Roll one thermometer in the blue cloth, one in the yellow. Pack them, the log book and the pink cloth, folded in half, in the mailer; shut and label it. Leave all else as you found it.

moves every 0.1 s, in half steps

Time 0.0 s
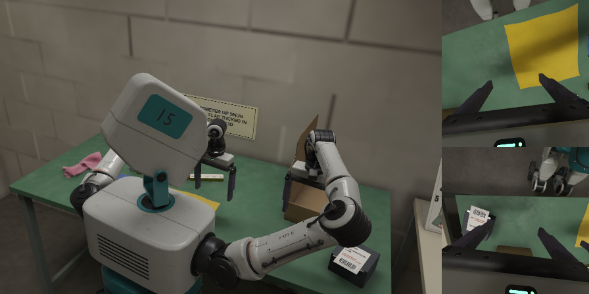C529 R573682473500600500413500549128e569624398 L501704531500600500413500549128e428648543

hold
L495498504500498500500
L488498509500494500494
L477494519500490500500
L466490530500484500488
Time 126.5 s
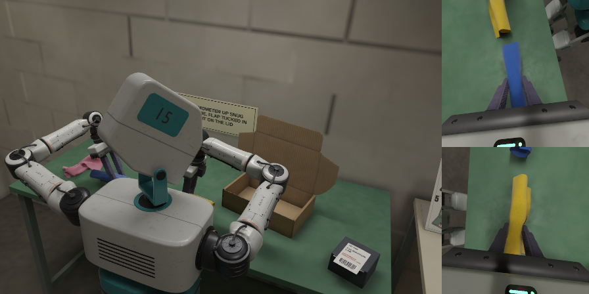C529 R476713535486599506539500592036e548658490 L405712561534593485459500409036e340668512

R516448479 L503450507
R517446477 L505448509
R518448474 L505448509
R517452477 L505450509
R514456480 L503456507
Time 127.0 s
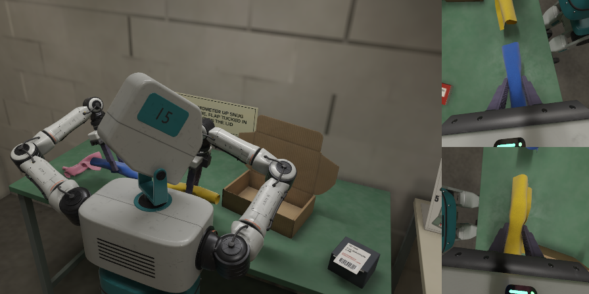C529 R480700529486599506539500592036e552652485 L406700563534593485458500409036e343664516

R511464483 L502464506
R510470486e507482489 L502470506
R507478491e505484490 L501478504
R504486494 L501486502
hold
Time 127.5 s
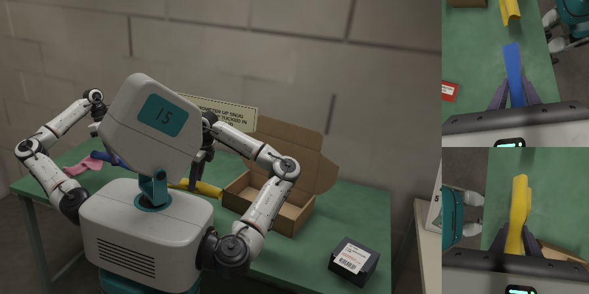C529 R483692525486599506539500592036e554648483 L406692565534593485459500409036e346661518

hold
R502498499 L500498500
hold
hold
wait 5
B500500498
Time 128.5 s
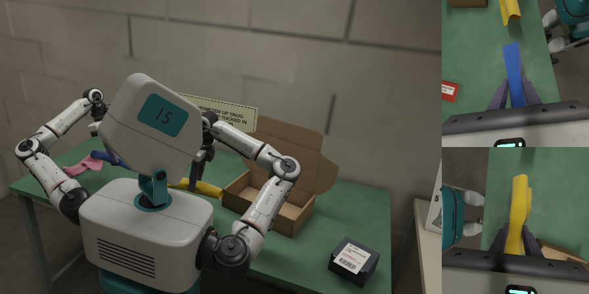C529 R483692525486599506539500592036e554648483 L406692565534593485458500409036e346661518

B500500495
B500500492
B500500490
B500500488
B500500486
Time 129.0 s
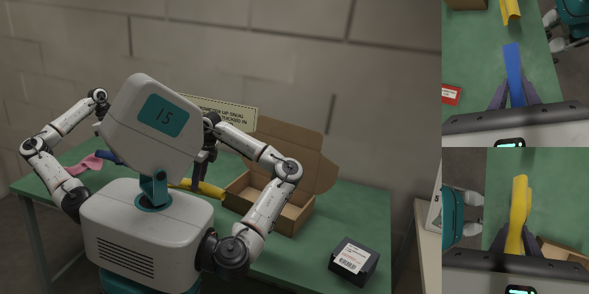C529 R486692524486599507541500591036e555648480 L410692566533593484456500410036e349661522

B500500484
B500500484
B500500484
B500500484
B500500484
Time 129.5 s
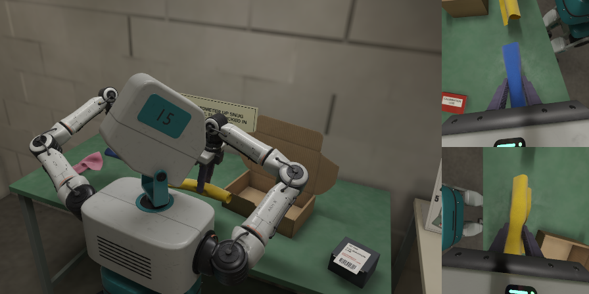C529 R492692522486599507547500588036e558648473 L419692569532593482450500413036e354661528

B500500485
B500500486
B500500488
B500500490
B500500492
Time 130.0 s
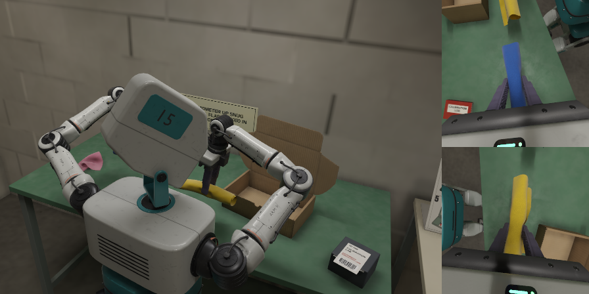C529 R496692520487599508551500586036e560648468 L426692570531593480446500416036e359661533

B500500495
hold
B500500499
B500500497
B500500494
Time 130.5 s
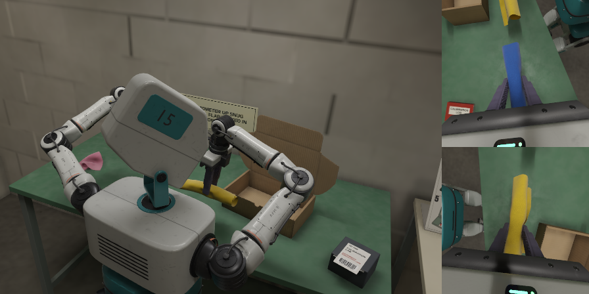C529 R497692519487599508552500585036e560648467 L427692570531593480445500417036e361661534

B500500491
B500500489
B500500487
B500500486
B500500485
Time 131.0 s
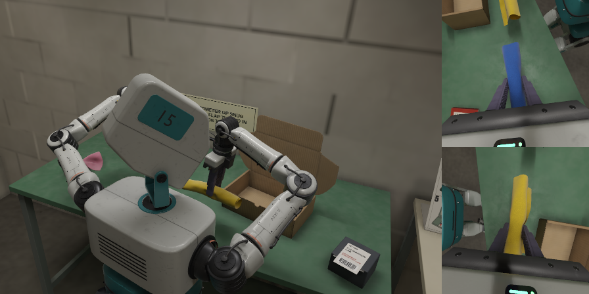C529 R501692517487599509556500583036e562648462 L433692571530593478441500419036e365661538

B500500484
B500500483
B500500483
B500500484
B500500486
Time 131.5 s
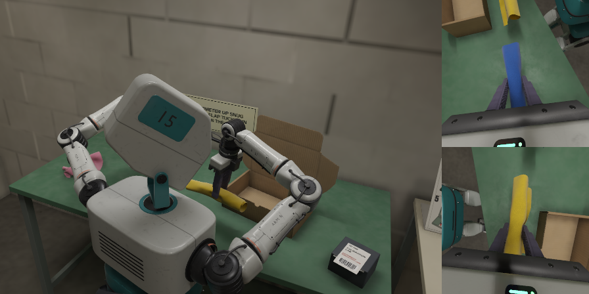C529 R506692515488599510561500579036e563648455 L441692572529593477437500423036e372661543

B500500487
B500500489
B500500491
B500500494
B500500496
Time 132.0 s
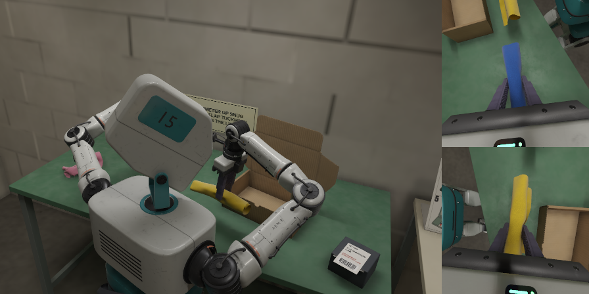C529 R509692512488599510564500577036e564648451 L447692573528593476434500425036e376661546

hold
hold
B500500499
hold
hold
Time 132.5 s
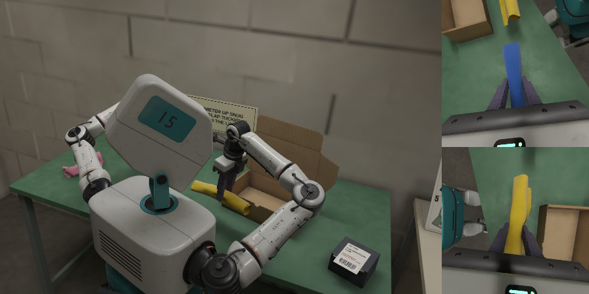C529 R510692512488599510565500576036e564648450 L448692573528593475433500426036e377661547

hold
hold
hold
hold
R503498497 L506498498
R506498493 L516498496
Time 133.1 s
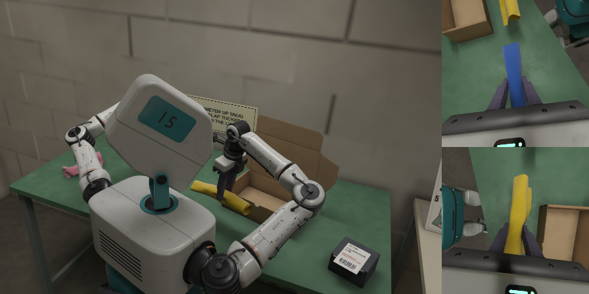C529 R510692512488599510565500576036e564648450 L449692573528593475433500426036e377661547

R513498489 L527498492500498500500
R518498485500498500500 L536498488
R522498479 L548500486
R525498476500498500500 L561500486499498498500
R531498473500498500500 L570498482499496498500
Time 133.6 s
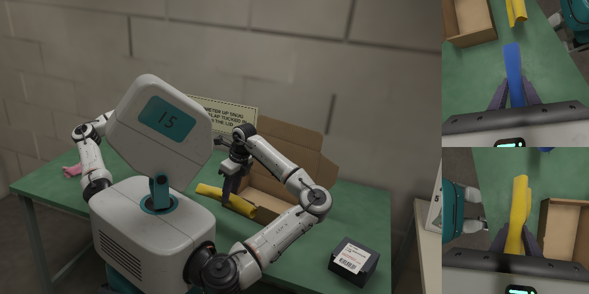C529 R514692508488599510564500577036e569649445 L458692570528593476434500425036e383659549

R534498470 L576498480500496500500
R535498468500498500500 L578500479500496500500
R537500467498496501500 L578500481499496498500e549482511
R535500468 L578498479499496498500
R535498468500498500500 L580498479499496498500
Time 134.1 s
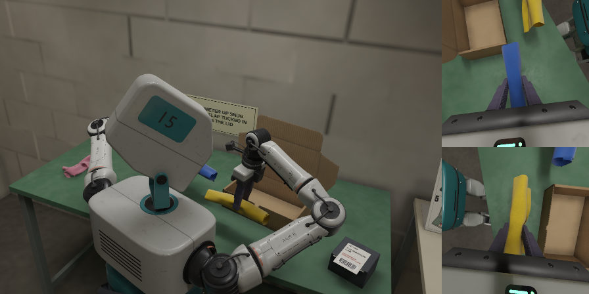C529 R525693499487599509562500579036e575652436 L482692564529593477437500422036e397655553

R535498468 L580500479
R535498468500496500500 L578498479499496498500
R533498468 L578498479
R533498468 L578500479500496500500
R536498469499498498500 L578500481
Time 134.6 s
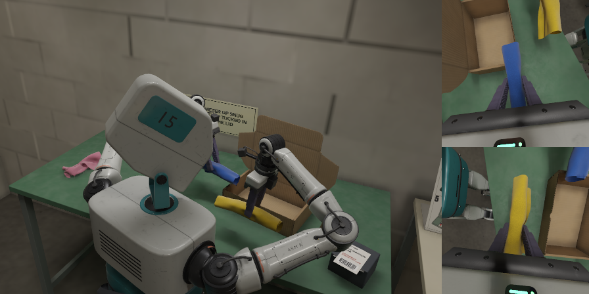C529 R534692490487599510560500580036e580655425 L503693559529593477440499420036e414653554

R536500469499496498500 L578498479501496497500e566484492
R534500470 L577498477501496497500e564484489
R533498468498498501500 L576498475
R534498470e509506460 L575500472499498498500
R531498473500498500500e505494456 L574500470
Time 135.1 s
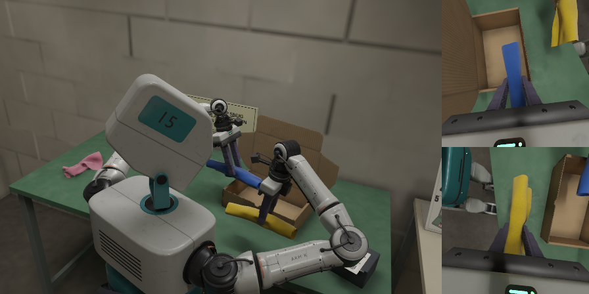C529 R544693482487599509558500582036e583658415 L525693552530593478442500419036e433650551

R529496474e503490456 L573500466500498500500
R529498474e502496461 L571502462
R529500476 L569502461
R528498477 L566502460
R523496481 L561504462
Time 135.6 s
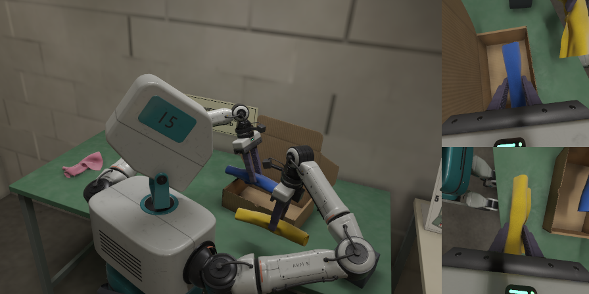C529 R552693475487599509557500582036e584657405 L544694542530593478442499418036e452649543

R519498482 L552512468
R516498485 L540518476
R513498489 L530524482
R509498495 L519530488
R506498498 L511536494
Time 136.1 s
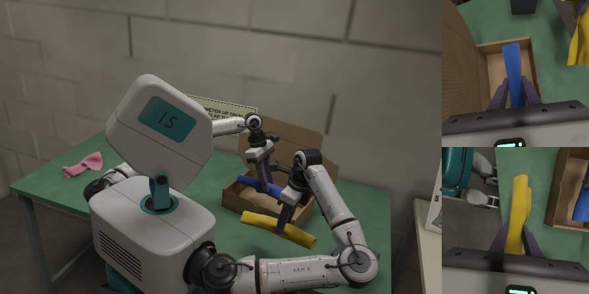C529 R556693472487599509557500582036e584659401 L555700536530593478442500418036e462652538

L505536496
L501534497
L500526500
L498522501
L498514501
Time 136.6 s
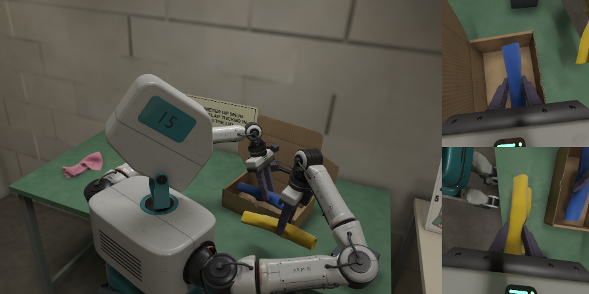C529 R556693472487599509557500582036e584659401 L555709536530593478442500418036e461657540

L498508501
L500502500
L500500500
hold
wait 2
L500500500
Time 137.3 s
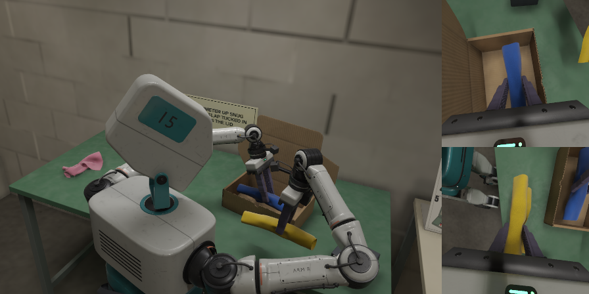C529 R556693472487599509557500582036e584659401 L555711536530593478442500418036e461657540

L500504500
L498510501
L498516501
L500520500
L503520501501500497500
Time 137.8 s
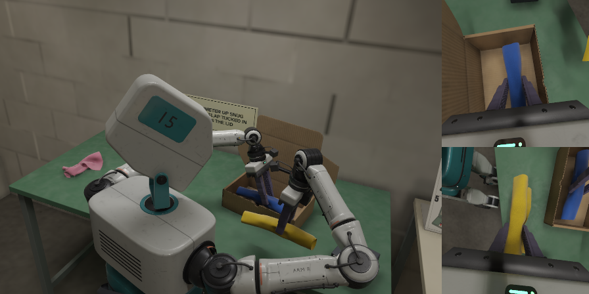C529 R556693472487599509557500582036e584659401 L555715536530593478442500418036e460659541

L504518505
L505518509503500497500
L509516514505500496500
L511514517505500496500
L513512518505500496500
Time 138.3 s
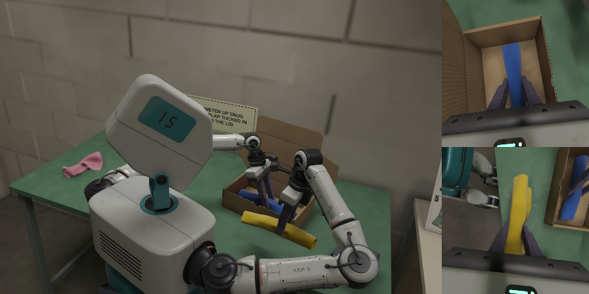C529 R556693472487599509557500582036e584659401 L557720539533593481442504418036e461662541

L513512518507500495500
L513510518509500495500
L514508520507500495500
L515508522507500495500
L514508520508500493500
